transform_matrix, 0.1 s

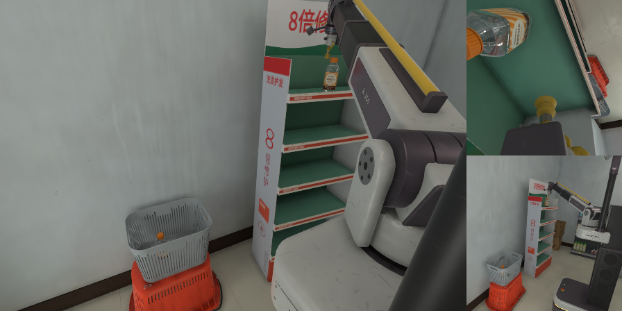R 727 -489 1304, 21 -14 -97, -91 34 -24, 40. Camera -83 390 1362, 80 -42 -43, -46 -89 1
matrix: -0.360 -0.910 0.207 0.727 -0.931 0.336 -0.142 -0.489 0.060 -0.244 -0.968 1.304; gripper: 0.040

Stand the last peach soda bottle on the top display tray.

matrix: -0.329 -0.915 0.235 0.705 -0.942 0.298 -0.155 -0.435 0.071 -0.272 -0.960 1.293
